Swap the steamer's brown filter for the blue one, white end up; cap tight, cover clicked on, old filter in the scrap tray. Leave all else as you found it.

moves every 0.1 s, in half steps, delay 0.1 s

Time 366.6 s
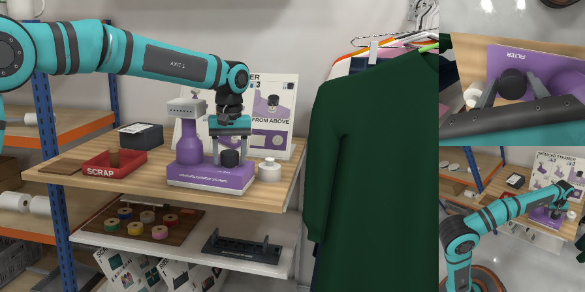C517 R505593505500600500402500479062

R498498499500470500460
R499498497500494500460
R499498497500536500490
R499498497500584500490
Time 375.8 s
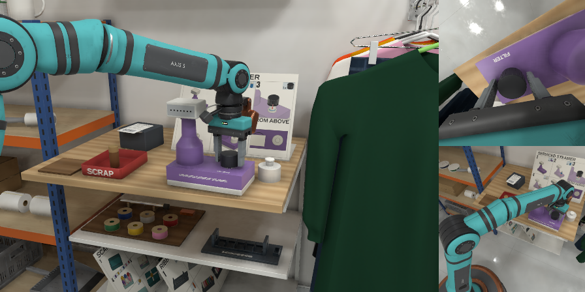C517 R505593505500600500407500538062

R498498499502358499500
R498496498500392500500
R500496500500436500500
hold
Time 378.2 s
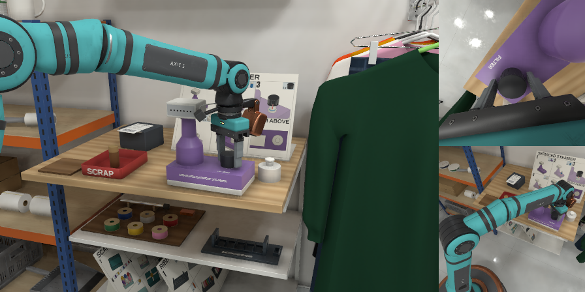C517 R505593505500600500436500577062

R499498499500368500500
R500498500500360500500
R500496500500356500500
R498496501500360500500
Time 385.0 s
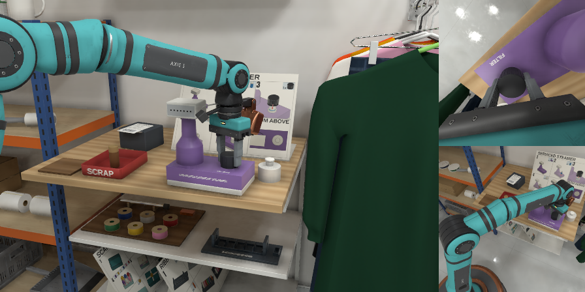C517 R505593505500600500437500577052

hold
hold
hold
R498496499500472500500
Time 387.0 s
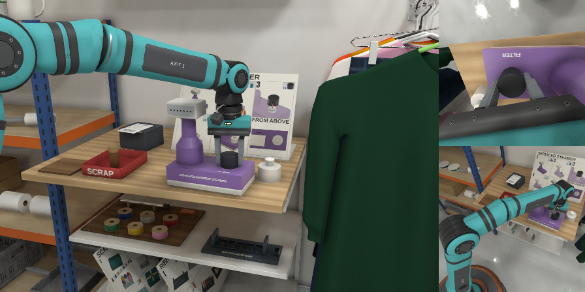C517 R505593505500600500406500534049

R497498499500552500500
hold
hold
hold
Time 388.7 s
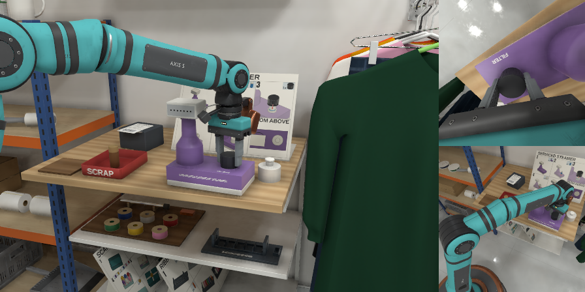C517 R505593505500600500421500561049

hold
R500498500500506500519
hold
hold
hold
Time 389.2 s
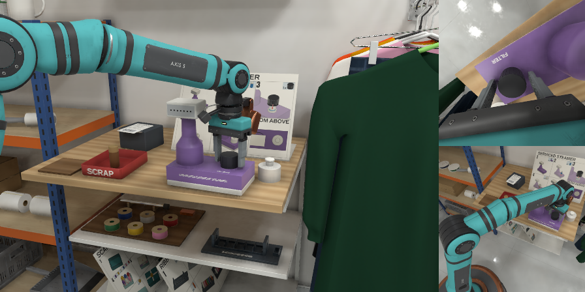C517 R505593505500600500422500562068

R497486500
R497470500
R503452503500504500500
R514440511500508500500
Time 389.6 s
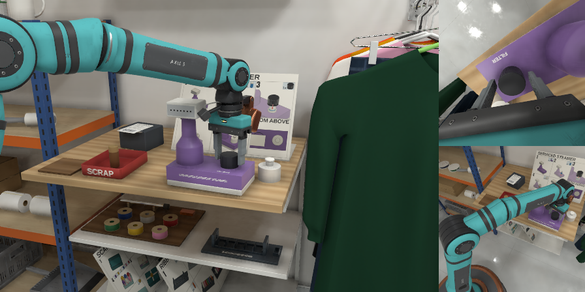C517 R505589506500600500423500563068

R536438525500512500520
R562444540
R584462548500504500500
R601488550500496500500
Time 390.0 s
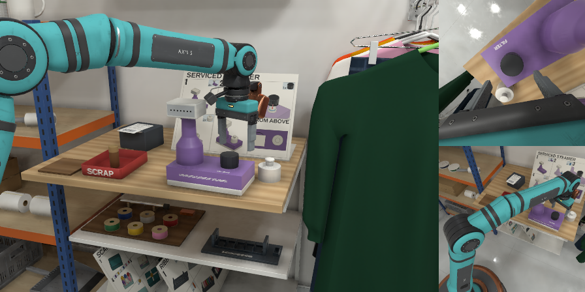C517 R513580511500600500426500567088

R603518542500490500500
R596542532501484499500
R581552520502486499500
R559548511502488499500
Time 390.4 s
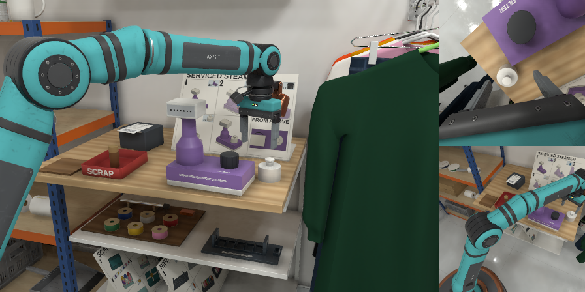C517 R529585517500600500421500562088

R537534504
R517520502
hold
hold
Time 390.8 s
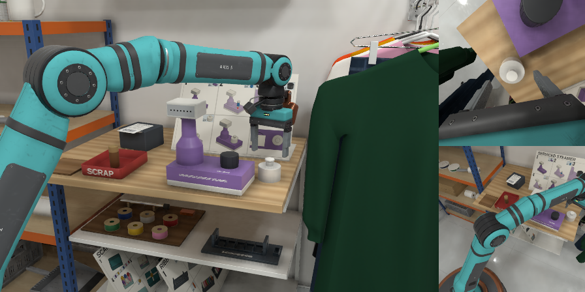C517 R534590518500600500420500560088

hold
hold
R498512501
R498530501500498500500
R498550501
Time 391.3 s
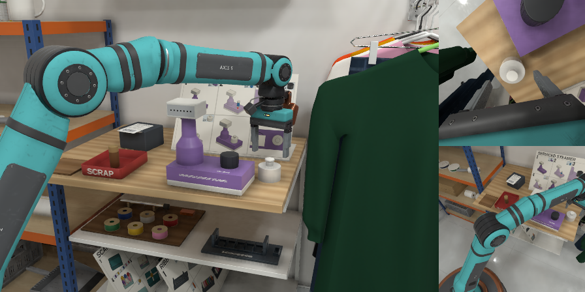C517 R534591518500600500420500560088

R498564501
R497566500
R499564498
R499550498499500498500
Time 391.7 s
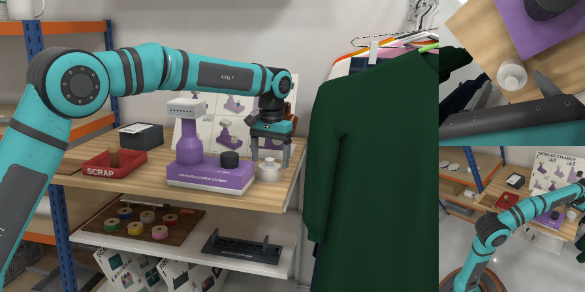C517 R534602518500600500419500559088

R499536498
R497520500
R497508500500500500500
hold
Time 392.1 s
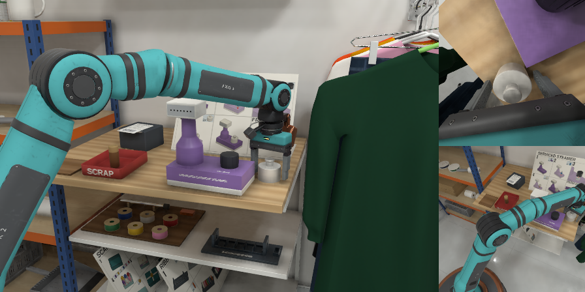C517 R534608518500600500419500559088

R497498500500500500460
R499498498500500500460
R497496500500500500460
R499496498500500500490
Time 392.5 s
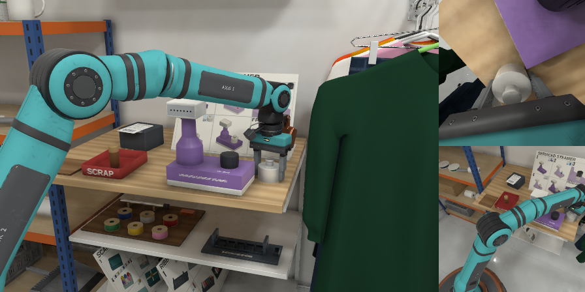C517 R534608518500600500419500559065

R497492500500500500490
R499474498500500500490
R499448496
R501412487500498500500
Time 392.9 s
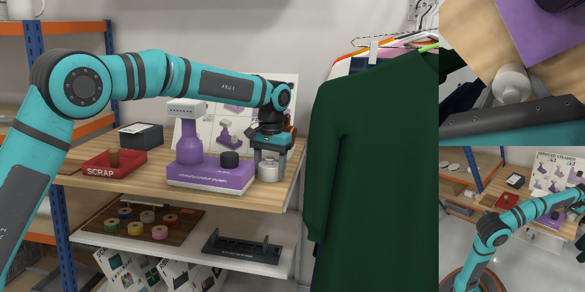C517 R534605518500600499419500559065

R501384477
R487370465500498500500
R466368460
R434382459
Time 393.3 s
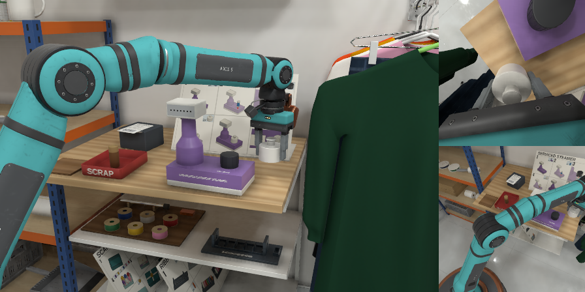C517 R533586513500600500419500558065

R404402462
R382436469
R373464473500502500500
R388488477
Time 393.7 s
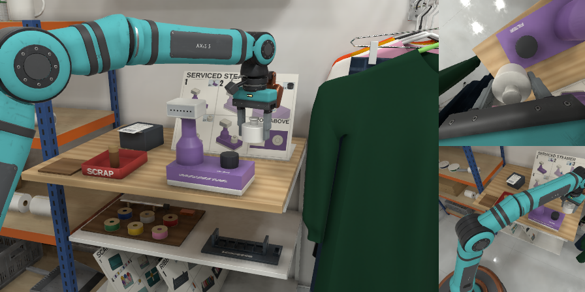C517 R516574508500600500419500558065

R412498480
R446502487
hold
hold
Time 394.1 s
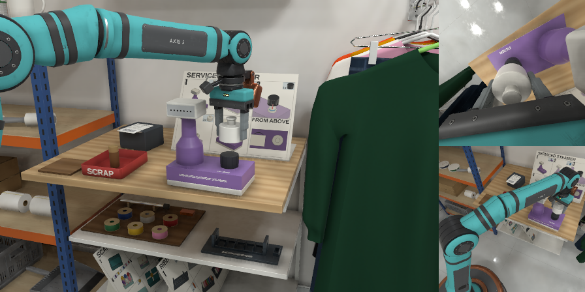C517 R505574506500600500419500559065

hold
hold
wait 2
R497516500
R497538500500502500500
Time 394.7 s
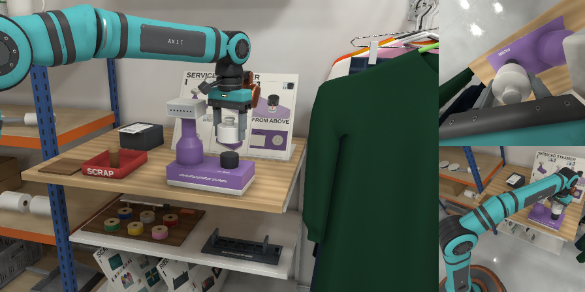C517 R505575506500600500419500559065

R497562500
R497574500
R499572498
R499564498
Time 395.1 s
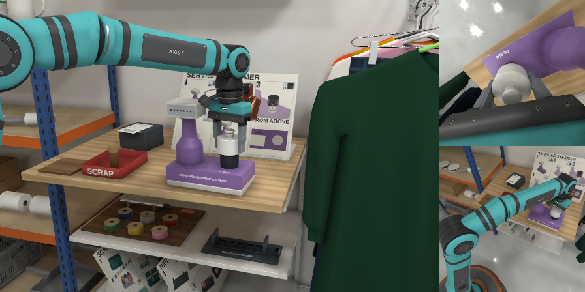C517 R505586506500600500420500559065

R499550498
R499538498
R497528500
R497524500
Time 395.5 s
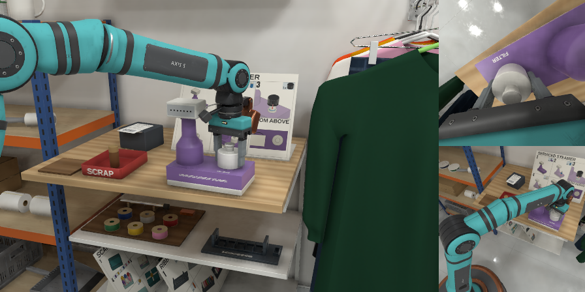C517 R505593505500600500420500559065

R497520500
hold
R499512498
R499504498
R499496498
R499492498
R497490500
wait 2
R497494500
R499496498500500500523
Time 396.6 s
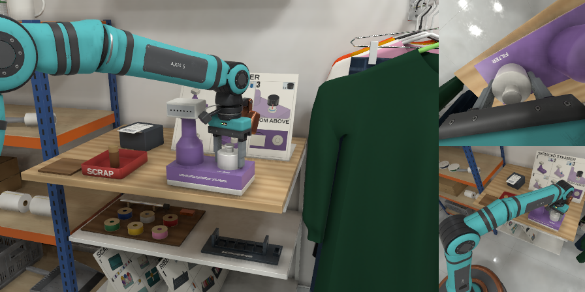C517 R505593505500600500420500559065

hold
R499500498
hold
R497496500
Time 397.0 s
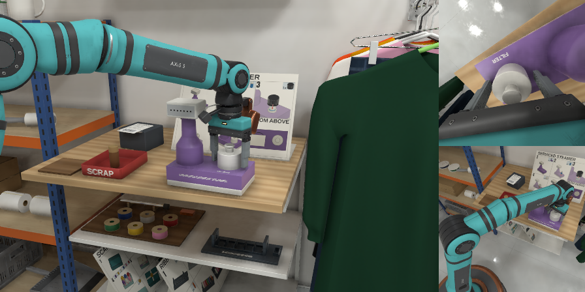C517 R505593505500600500420500559088

R497478500
R499456498
R500436497
R504424492502502499522
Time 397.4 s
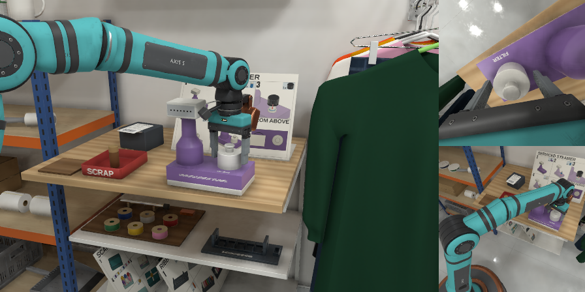C517 R505588505500600500420500559088

R513410478
R521398462500504500500
R526390445
R527388432500500500500
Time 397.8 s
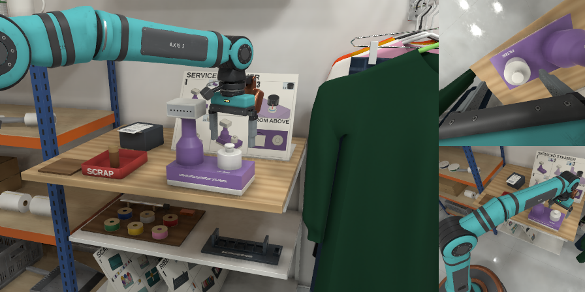C517 R508573501500600500420500561110

R525392421
R520402417
R514422426500498500500
R508444444
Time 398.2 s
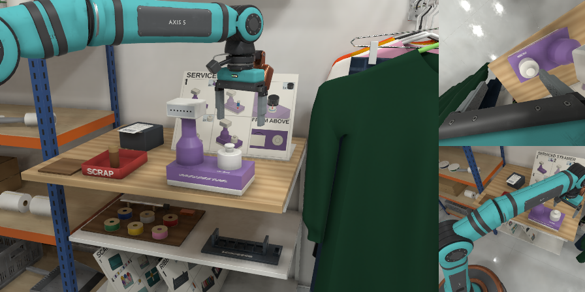C517 R512557488500600501420500560110

R504466465
hold
hold
hold
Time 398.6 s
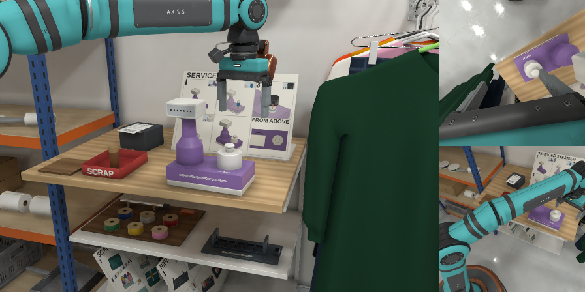C517 R513553484500600501420500560110

hold
hold
hold
hold
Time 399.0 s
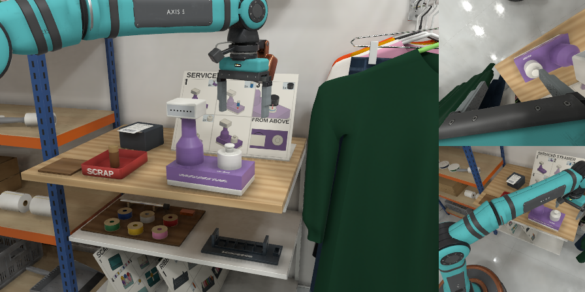C517 R513553484500600500420500560110

hold
hold
hold
hold
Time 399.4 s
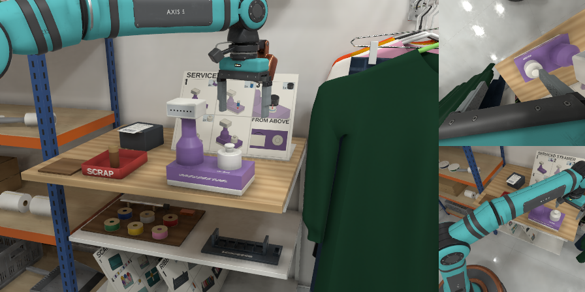C517 R513553484500600500420500560110

done
